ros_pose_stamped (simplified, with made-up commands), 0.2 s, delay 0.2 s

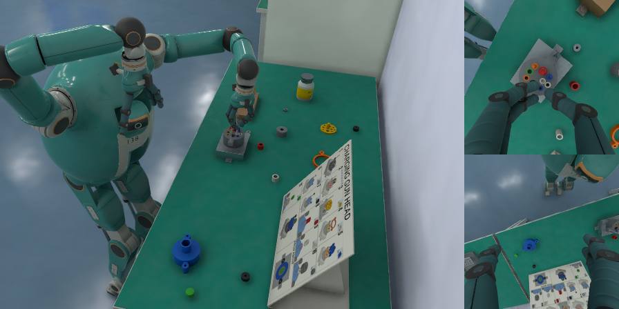R 322 -187 395, 0 0 -100, 0 100 0, 126, tips 0 -75 146, 12 74 147, -12 74 147. L 411 245 127, -10 -1 -99, 66 75 -7, 8, tips 0 13 145, 12 -12 147, -12 -12 146. Base. Camera 968 -936 1067, -34 69 -64, 89 46 3
right_pose: {position: {x: 0.3222, y: -0.1869, z: 0.3949}, orientation: {x: 0.000, y: 1.000, z: 0.000, w: 0.002}}
right_gripper: {position: 0.1261}
right_thumb: {thumb_x: 0.0000, thumb_y: -0.0749, thumb_z: 0.1456}
right_index: {index_x: 0.0115, index_y: 0.0736, index_z: 0.1467}
right_middle: {middle_x: -0.0115, middle_y: 0.0736, middle_z: 0.1467}
left_pose: {position: {x: 0.4109, y: 0.2451, z: 0.1269}, orientation: {x: -0.353, y: -0.934, z: 0.021, w: 0.047}}
left_gripper: {position: 0.0077}
left_thumb: {thumb_x: 0.0000, thumb_y: 0.0130, thumb_z: 0.1453}
left_index: {index_x: 0.0115, index_y: -0.0119, index_z: 0.1468}
left_middle: {middle_x: -0.0115, middle_y: -0.0117, middle_z: 0.1464}
base: {forward: 0.0000, left: 0.0000, turn_left: 0.000}

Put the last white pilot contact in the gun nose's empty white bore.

right_pose: {position: {x: 0.3220, y: -0.1871, z: 0.3951}, orientation: {x: 0.000, y: 1.000, z: 0.000, w: 0.002}}
left_pose: {position: {x: 0.3964, y: 0.3025, z: 0.1653}, orientation: {x: -0.289, y: -0.956, z: 0.026, w: 0.046}}
left_gripper: {position: 0.0121}
left_thumb: {thumb_x: 0.0000, thumb_y: 0.0150, thumb_z: 0.1453}
left_index: {index_x: 0.0115, index_y: -0.0139, index_z: 0.1468}
left_middle: {middle_x: -0.0115, middle_y: -0.0147, middle_z: 0.1464}
